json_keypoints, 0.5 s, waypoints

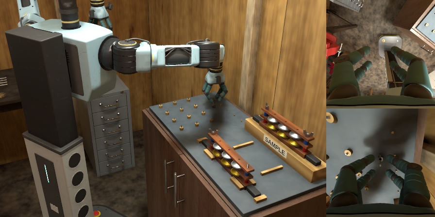R 551 -316 68, 0 0 -100, 74 -67 0, 21, tips 19 -19 131, 19 19 131, -19 19 131, -19 -19 131. L 362 174 332, 0 0 -100, 0 -100 0, 40, tips 18 28 131, 19 -28 131, -19 -28 131, -19 28 131. Base. Camera -786 -1003 831, 71 52 -48, 58 -81 -2
{"right": {"points": [550.7, -315.8, 187.7, 535.3, -302.5, 67.6, 565.9, -330.2, 67.7], "thumb": [18.8, -19.0, 130.9], "index": [18.6, 18.5, 130.7], "middle": [-18.6, 19.1, 130.7], "ring": [-18.6, -19.1, 131.0]}, "left": {"points": [362.1, 174.1, 452.3, 362.3, 144.5, 332.2, 362.2, 204.4, 332.4], "thumb": [18.4, 27.7, 131.1], "index": [18.6, -28.4, 131.1], "middle": [-18.6, -27.9, 131.0], "ring": [-18.6, 28.0, 130.8]}, "base": [0.0, 0.0, 0.000]}

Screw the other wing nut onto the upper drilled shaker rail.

{"right": {"points": [550.6, -316.1, 155.5, 535.1, -302.5, 35.5, 565.6, -330.7, 35.5], "thumb": [18.8, -18.5, 130.6], "index": [18.6, 18.7, 130.6], "middle": [-18.6, 19.2, 130.7], "ring": [-18.6, -19.6, 130.9]}, "left": {"points": [362.1, 174.0, 452.3, 362.2, 144.4, 332.2, 362.2, 204.3, 332.4], "index": [18.6, -28.5, 131.3], "middle": [-18.6, -28.4, 131.1], "ring": [-18.6, 28.7, 131.1]}, "base": [-0.1, -0.1, 0.000]}
